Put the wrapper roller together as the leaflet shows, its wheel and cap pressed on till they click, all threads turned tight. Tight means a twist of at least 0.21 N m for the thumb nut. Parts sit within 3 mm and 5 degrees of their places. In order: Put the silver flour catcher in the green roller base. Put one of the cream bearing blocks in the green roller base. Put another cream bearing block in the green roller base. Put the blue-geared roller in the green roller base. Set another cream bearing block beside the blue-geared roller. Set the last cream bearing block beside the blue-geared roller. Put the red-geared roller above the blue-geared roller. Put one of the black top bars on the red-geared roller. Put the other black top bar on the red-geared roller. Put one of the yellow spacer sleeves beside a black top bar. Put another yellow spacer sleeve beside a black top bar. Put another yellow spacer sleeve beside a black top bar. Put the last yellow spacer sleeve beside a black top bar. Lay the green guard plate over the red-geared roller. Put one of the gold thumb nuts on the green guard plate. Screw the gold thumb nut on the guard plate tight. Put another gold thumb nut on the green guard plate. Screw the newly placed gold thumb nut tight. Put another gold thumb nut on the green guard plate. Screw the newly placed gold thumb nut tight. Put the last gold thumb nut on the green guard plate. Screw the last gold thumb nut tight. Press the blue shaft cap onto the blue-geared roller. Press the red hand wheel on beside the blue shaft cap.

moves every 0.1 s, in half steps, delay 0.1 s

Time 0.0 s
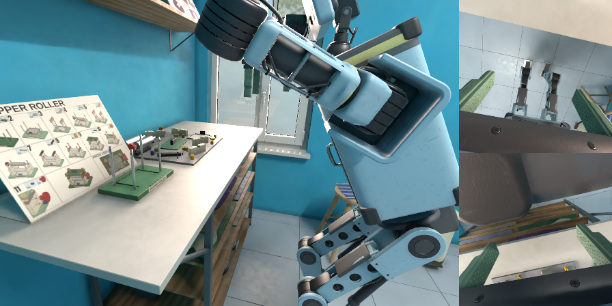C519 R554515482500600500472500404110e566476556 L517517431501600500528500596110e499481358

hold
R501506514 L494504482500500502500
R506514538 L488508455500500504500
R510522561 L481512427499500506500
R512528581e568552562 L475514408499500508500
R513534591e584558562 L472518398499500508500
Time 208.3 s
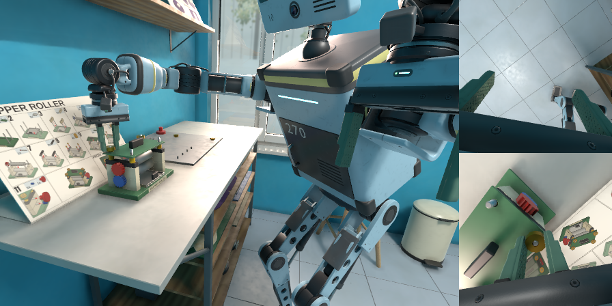C519 R413559418500600501419501442025e461510477 L546529312486598485458508590110e619508294

R500500502502604500500
R500500502502604500500
R500500502502604500500
R500500502500604500500e500490502
R500500502500604500500
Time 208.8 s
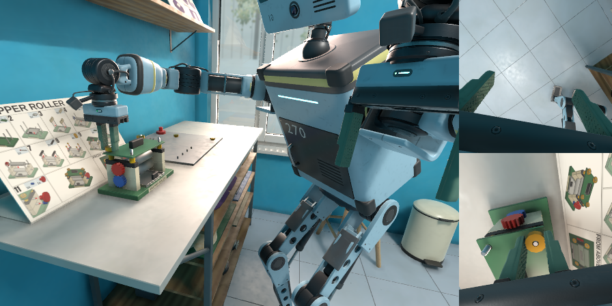C519 R413559418500600501406500535025e461510477 L546529312486598485458508590110e619508294

R500500502502604500500
R500500502500604500500
R500500502500604500500
R500500502500604500500
R500500502500604500500
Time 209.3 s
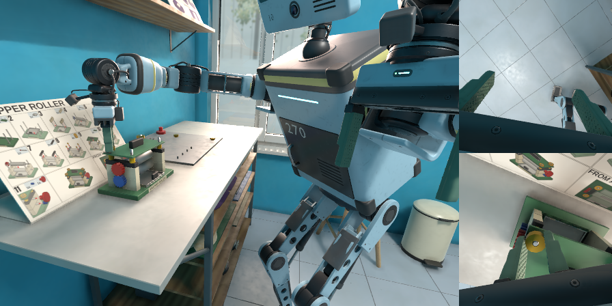C519 R413559418500600501477499597025e461509477 L546529312486598485458508590110e619508294

R500500502500604500500
R500500502500604500500
R500500500500604500500
R500500500500604500500
R500500500500604500500
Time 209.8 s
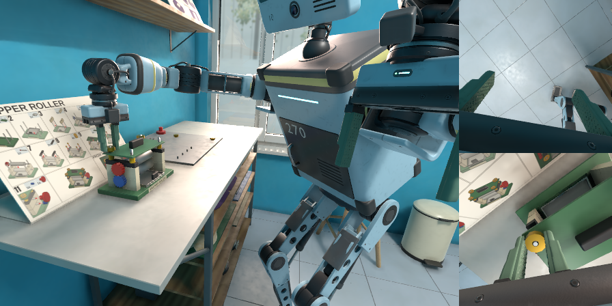C519 R413560418500600501568499573025e461509477 L546529312486598485458508590110e619508294

R500500500500604500500
R500500500500604500500
R500500500500604500500
R500500500500582500500
R500500500500540500500
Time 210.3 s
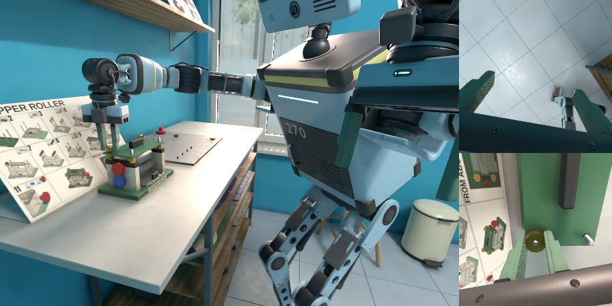C519 R413560418500600501599500484025e461509477 L546529312486598485458508590110e619508294

hold
hold
R500500500500500500510
R500500500500500500509
hold
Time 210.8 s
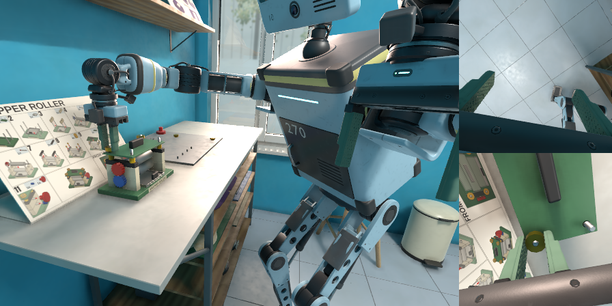C519 R413560418500600501594500467029e461509477 L546529312486598485458508590110e619508294

hold
R500500500500492500500
R500500500500456500500
R500500500500418500500
R500500500500400500500
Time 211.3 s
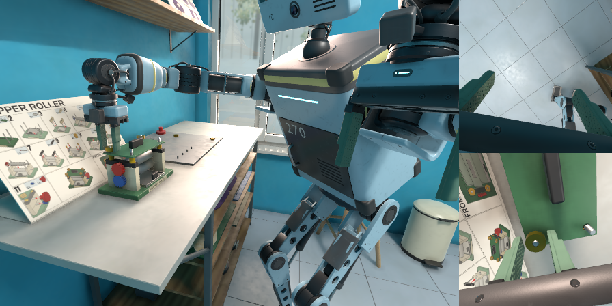C519 R413560418500600501598500481034e461509477 L546529312486598485458508590110e619508294

R500500500500396500500
R500500500500396500500
R500500500500396500500
R500500500500396500500
R500500500500396500500
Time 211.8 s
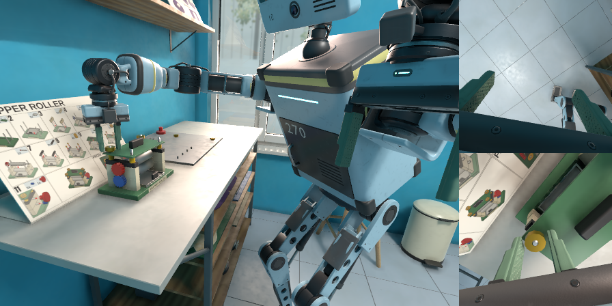C519 R413560418500600501572499570034e461510477 L546529312486598485458508590110e619508294

R500500500500396500500
R500500500500396500500
R500500500500396500500
R500500500500396500500
R500500500500396500500
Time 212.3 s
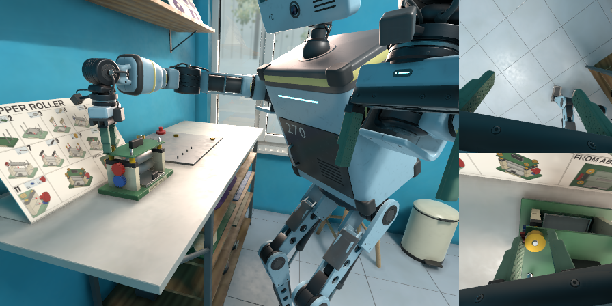C519 R413560418500600501482499598034e461510477 L546529312486598485458508590110e619508294

R500500500500396500500
R500500500500396500500
R500500500500398500500
R500500500500396500500
R500500500500396500500e500492502
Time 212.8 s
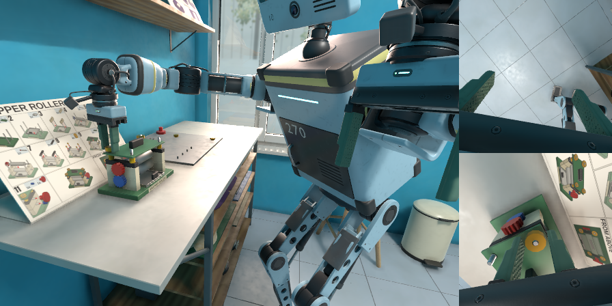C519 R413560418500600501408499540034e461510477 L546529312486598485458508590110e619508294

R500500500500396500500
R498498500500396500500
R500500500500396498500
R500502500502396500500
R500502500500396500500
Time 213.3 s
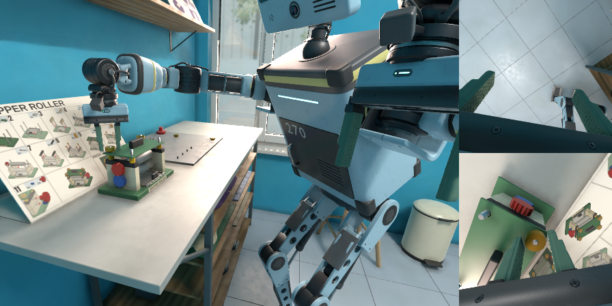C519 R413559418500600501416501446034e461509477 L546529312486598485458508590110e619508294

R500500500500396500500
R500500500500396500500
R500500500500396500500
R500500500500396500500
R500500500500404500500
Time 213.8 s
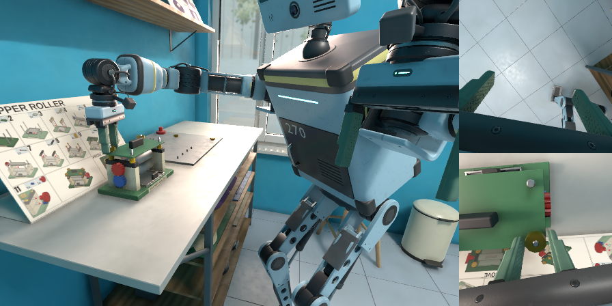C519 R413560418500600501499501400034e461510477 L546529312486598485458508590110e619508294

R500500500502440500500
hold
R500498500500496500500
R500498500500500500466
R500500500
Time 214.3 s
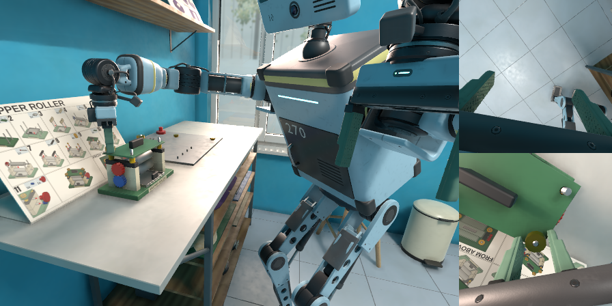C519 R413560418500600501544501410034e461510477 L546529312486598485458508590110e619508294

hold
hold
R500500500500508500500
R500500500500544500500
R500500500500584500500
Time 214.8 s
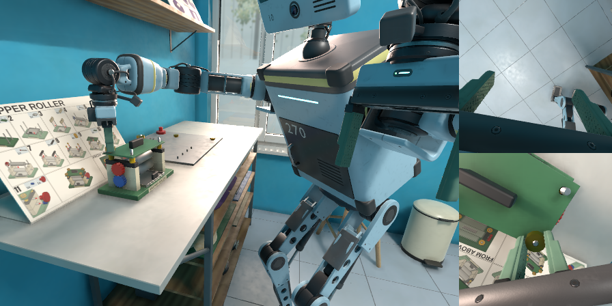C519 R413559418500600501542501409025e461510477 L546529312486598485458508590110e619508294

R500500500500602500500
R500500500500604500500
R500500502500606500500
R500500502500606502500
R500500502500606502500
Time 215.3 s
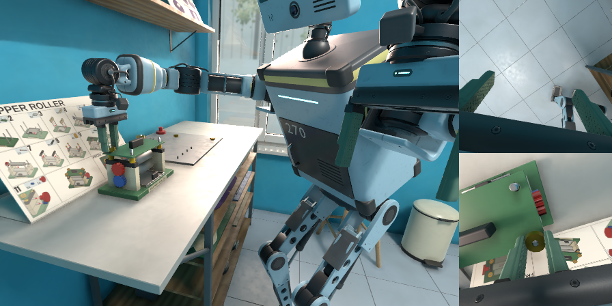C519 R413560418500600501455501411025e461510477 L546529312486598485458508590110e619508294

R500500502500606500500e500494502
R500502502500606500500
R500502502500604502500
R500500502500604502500
R500500502500606502500
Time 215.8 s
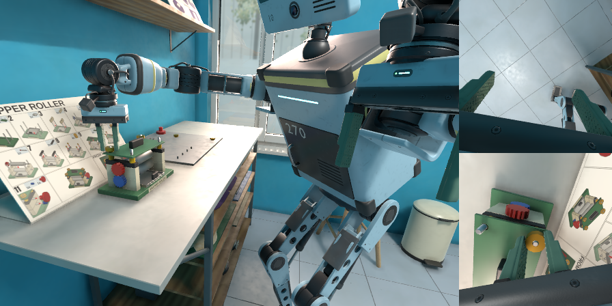C519 R413560418500600501401500489025e461509477 L546529312486598485458508590110e619508294

R500500502500606502500
R500500502500606502500
R500500502500606502500
R500500502500604502500
R500500502500604500500
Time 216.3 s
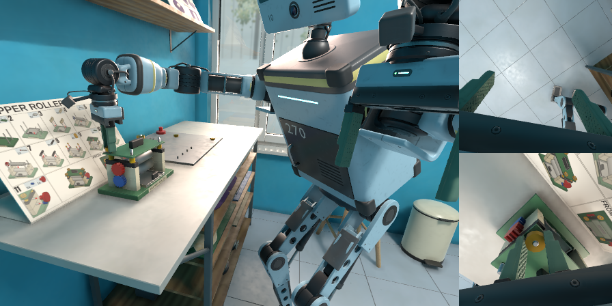C519 R413560418500600501437500578025e461510477 L546529312486598485458508590110e619508294

R500500502500606500500
R500500502502606500500
R500500502502606500500
R500500502500606500500
R500500502500606500500e500490502
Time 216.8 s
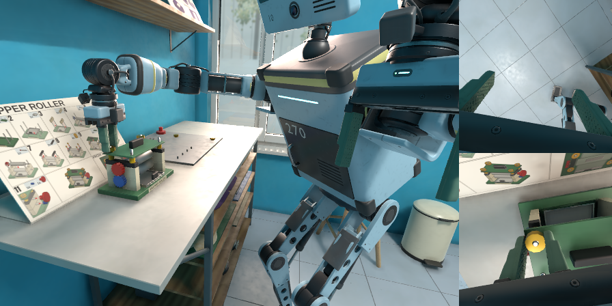C519 R413560418500600501530499595025e461510477 L546529312486598485458508590110e619508294

R500500500502606500500
R500500500500606500500
R500500500500604500500
R500500500500598500500
R500500500500564500500
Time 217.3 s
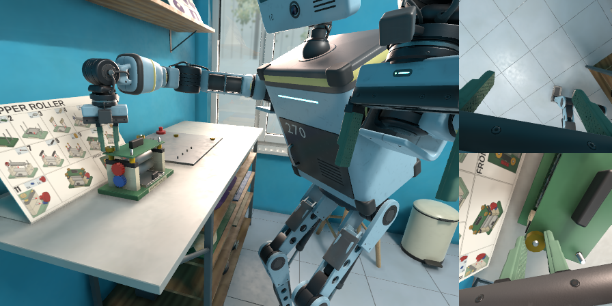C519 R413560418500600501596500527025e461509477 L546529312486598485458508590110e619508294

hold
R500500500500508500500
hold
hold
R500500500500504500513
hold
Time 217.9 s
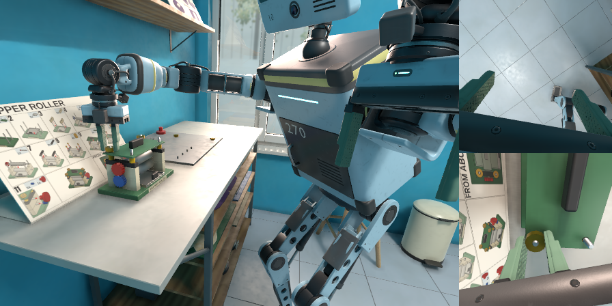C519 R413560418500600501600500501025e461509477 L546529312486598485458508590110e619508294

hold
hold
R500496500
R500476500
R502452504
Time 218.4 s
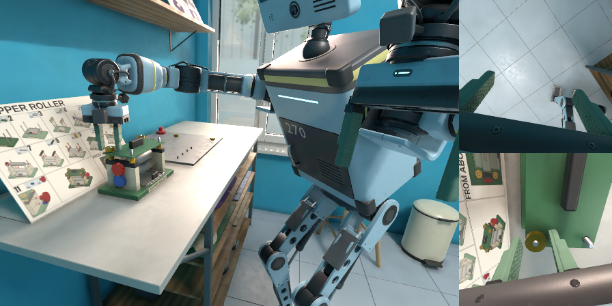C519 R413559418500600501600500499038e461509477 L546529312486598485458508590110e619508294

R508440519500492500500
R518446540500484500505
R529466568500476500500
R537490589500468500504
R539502597500468500500
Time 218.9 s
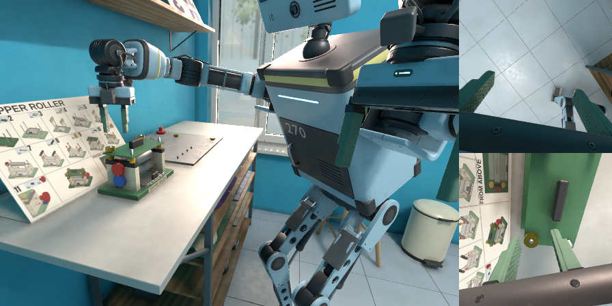C519 R417547426500600501599500510043e461503488 L546529312486598485458508590110e619508294

R541508595502470498500
R539510589502468498500
R536510587500464498500
R539512591500462498500
R541516595502462500500
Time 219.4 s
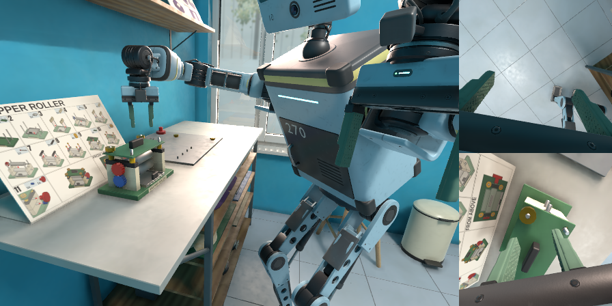C519 R428549451500600501591500541046e465506517 L546529312486598485458508590110e619508294

R541516597502464500500
R541516599500464498500
R541516599500464498500
R541516599500462500500
R541516597502462500500
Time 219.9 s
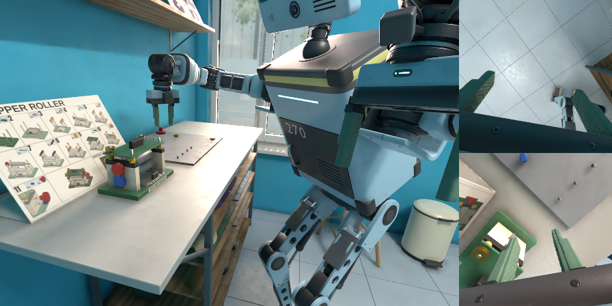C519 R440553478500600501572500570046e479510542 L546529312486598485458508590110e619508294

R541516599502464498500
R541516599500464498500
R541516599500464500500
R541516597502464500500
R541516597502462500500e593514545 Le500500498
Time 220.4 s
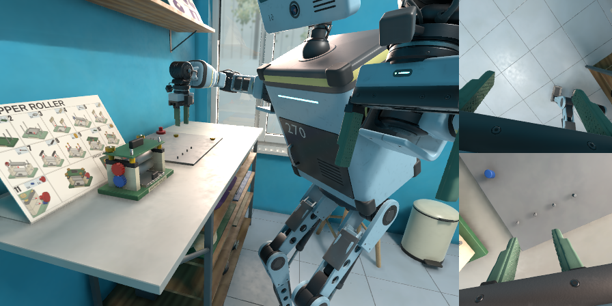C519 R452557504500600501543499590046e502513561 L546529312486598485458508590110e619508294

R541516599500462500500
R541516599500462500500
R541516599502464500500
R540514599502464500500e588510516
R541514599500462498500e585512510
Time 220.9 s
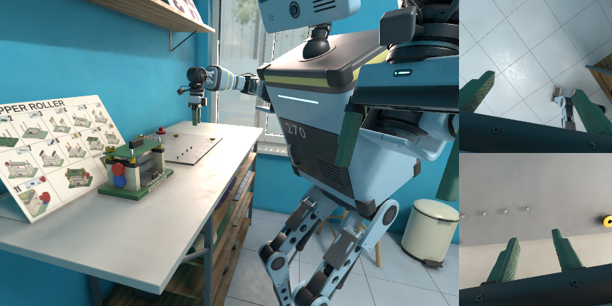C519 R464562531500600501510499600046e529516570 L546529312486598485458508590110e619508294

R541516599500462500500e581510504
R541516599502462500500e576504501
R541516597502464500500e570506497
R536514587502468500500e554508495
R529510570500474500500
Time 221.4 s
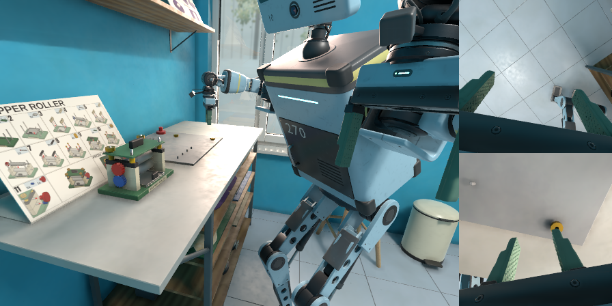C519 R476566558500600501475499597046e551519571 L546529312486598485458508590110e619508294

R516506539500484500500
R505502514
hold
hold
R500526498502498500500
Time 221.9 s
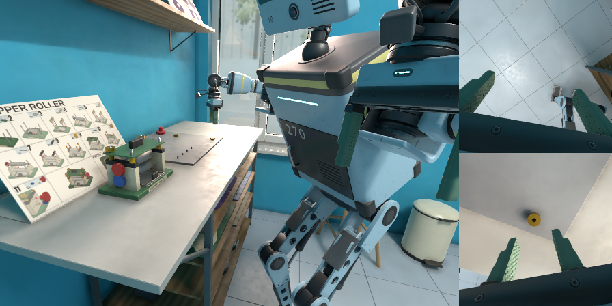C519 R480567567500600501463499593046e557519571 L546529312486598485458508590110e619508294

R500552496
R500570496500498498500e498510500
R500578498500498498500e496514500
R498572498e496512500
R500556500e496508500
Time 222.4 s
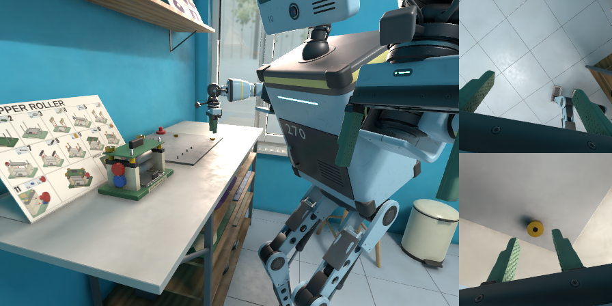C519 R480581567501600501461499592046e556521571 L546529312486598485458508590110e619508294

R500530500e500504500
R500510500e502504500
hold
hold
R500500500500500500460
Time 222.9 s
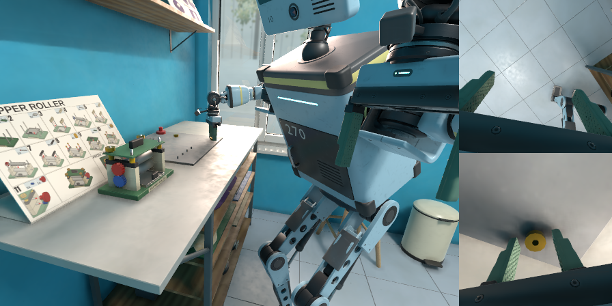C519 R480589567501600501461499592046e555522571 L546529312486598485458508590110e619508294

R500500500500500500460
R500500500500500500460
R500500500500500500471
R500496500
R500474500
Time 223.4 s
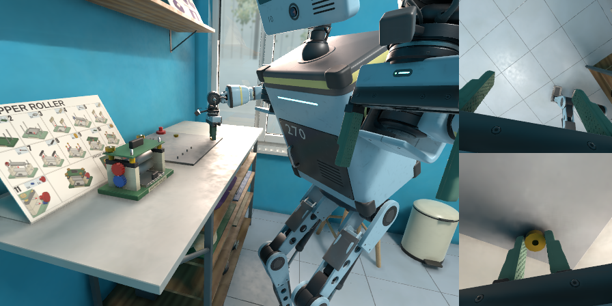C519 R480589567501600501461499592027e555522571 L546529312486598485458508590110e619508294

R500450498
R497426490e498492500
R494416482500496500500e492492501
R488430461500484500500e480490502
R482450437500472498500e464492503
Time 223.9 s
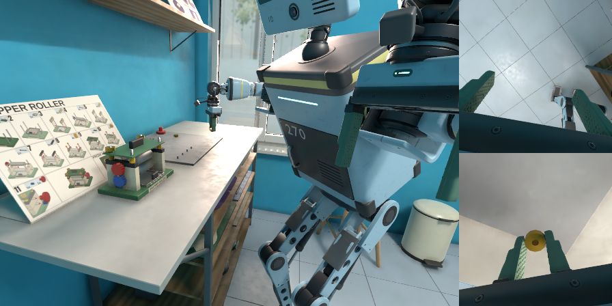C519 R479574565500600501460499592027e555520571 L546529312486598485458508590110e619508294

R474466420500464498500
R472474414500462500500
R472478412500464500500
R471478410498464500500
R471478408498464498500e427500497
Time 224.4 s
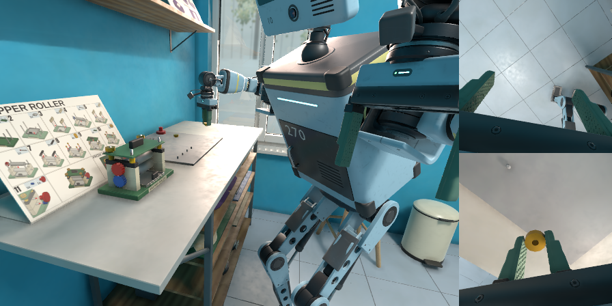C519 R473565544501600502434499575027e543517572 L546529312486598484458508590110e618509294

R471478408500464498500e417498490
R471478410500464500500e420494487
R474478412500464500500e418496482
R471476410498462500500
R471476410498462500500
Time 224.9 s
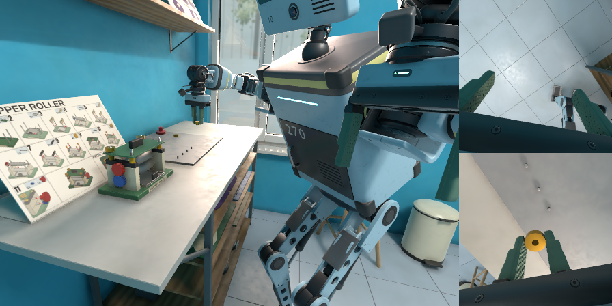C519 R464558520501600502412500548027e521516569 L546529312486598485458508590110e619508294

R471476410500464500500
R471476410500464500500
R471478410500464500500
R474478412498464500500
R472476412498464500500
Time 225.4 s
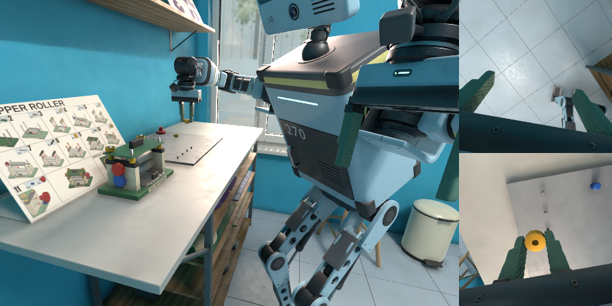C519 R456552495500600502401500514027e496513557 L546529312486598484458508590110e619508294

R471476410500464500500
R471478410500464500500e431480430
R471478410500464500500
R474476412500464500500
R474476412498464500500
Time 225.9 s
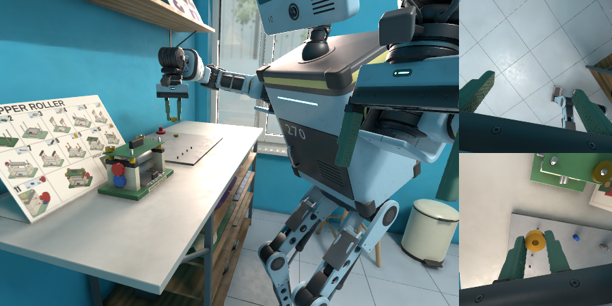C519 R448546471500600502402501480027e477509538 L546529312486598484458508590110e619508294

R474478414498464500500
R475484422500466500500
R483502447500478502500
R491520473498490502500
R497518490498496500500
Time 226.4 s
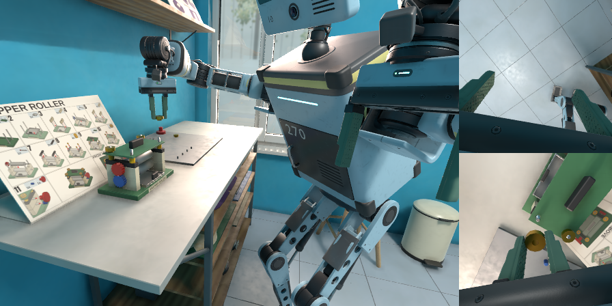C519 R441542450500600502413501452027e466506519 L546529312486598485458508590110e619508294

hold
R500500500
hold
R500502502
R500516504
R498530504
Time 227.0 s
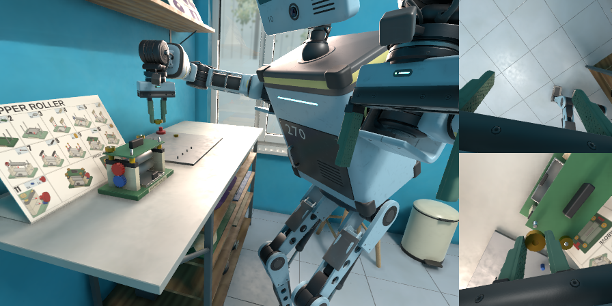C519 R440544449500600501413501450027e466507518 L546529312486598485458508590110e619508294

R498532502e503508510
R500528502
R500528500
R500528500
R500522500
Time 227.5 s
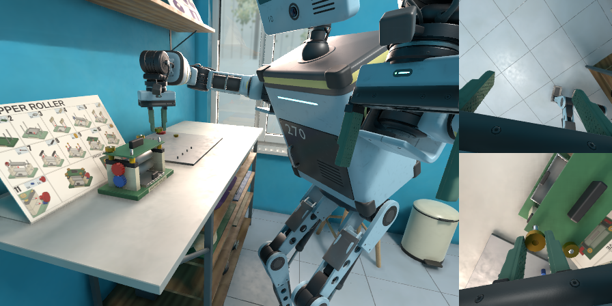C519 R440552450500600501413501450027e466510520 L546529312486598485458508590110e619508294

R500516500
R500516500
R500516500
R500516500
R500512500500508500500
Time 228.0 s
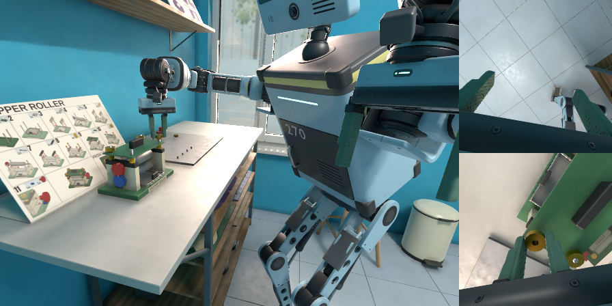C519 R440558450500600501413501450027e466512520 L546529312486598485458508590110e619508294

R500506500500546500500
R500504502500586500500
R500502502500604500500e500496500
R500502502500608500500
R500502500500610500500
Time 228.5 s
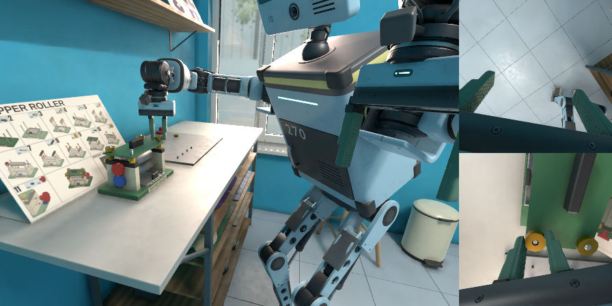C519 R440559449500600501400500501027e466512520 L546529312486598485458508590110e619508294

R500502500500610500500
R500502500500608502500e500492498
R500502500500608500500
R500502500500608500500
R500502500500608502500
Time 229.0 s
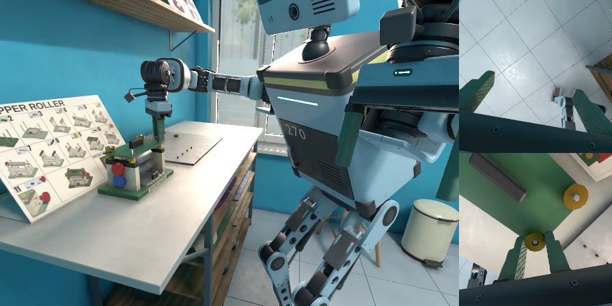C519 R441559449500600501449499586027e466512520 L546529312486598485458508590110e619508294

R500502500500608502500
R500502500500608500500e500494500
R500502500500608500500
R498502500500608500500
R498502500500608500500
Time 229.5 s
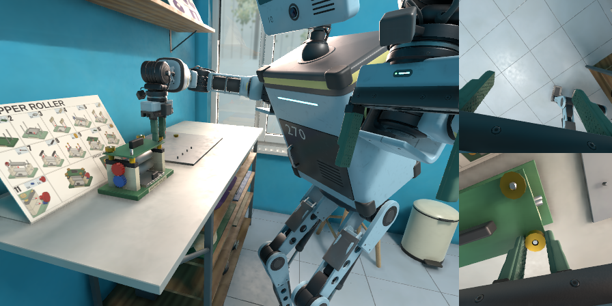C519 R441559449500600501546499589027e466511520 L546529312486598485458508590110e619509294

R498502500500610500500
R498502500500608500500e500492498
R498502500500600502500
R498502502500564502500
hold
